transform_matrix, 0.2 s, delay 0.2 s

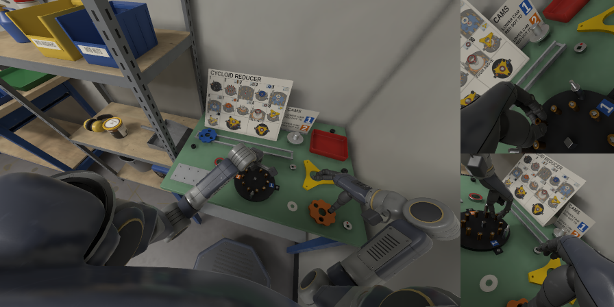R 390 -238 128, 4 25 -97, 86 48 16, 96, tips 15 -12 123, 21 106 124, 4 106 125, -13 107 122, -28 104 102. L 477 15 45, 0 0 -100, -96 27 0, 2, tips 15 -38 124, 23 -54 124, 6 -57 125, -10 -43 56, -22 -42 51. Base. Head 16 54. Camera 103 19 643, 56 16 -81, 28 -96 0
right matrix: -0.506 0.862 0.036 0.390 0.839 0.481 0.254 -0.238 0.201 0.158 -0.967 0.128; gripper: 0.096; thumb: 0.015 -0.012 0.123; index: 0.021 0.106 0.124; middle: 0.004 0.106 0.125; ring: -0.013 0.107 0.122; little: -0.028 0.104 0.102
left matrix: -0.274 -0.962 -0.001 0.477 -0.962 0.274 0.002 0.015 -0.001 0.001 -1.000 0.045; gripper: 0.002; thumb: 0.015 -0.038 0.124; index: 0.023 -0.054 0.124; middle: 0.006 -0.057 0.125; ring: -0.010 -0.043 0.056; little: -0.022 -0.042 0.051
base: 0.000 0.000 0.000
head: 0.279 0.941

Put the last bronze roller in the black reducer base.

right matrix: -0.506 0.862 0.036 0.390 0.839 0.482 0.253 -0.238 0.200 0.158 -0.967 0.128
left matrix: -0.274 -0.962 0.001 0.476 -0.962 0.274 0.001 0.015 -0.002 0.000 -1.000 0.036; gripper: 0.000; thumb: 0.015 -0.045 0.122; index: 0.023 -0.051 0.124; middle: 0.006 -0.053 0.123
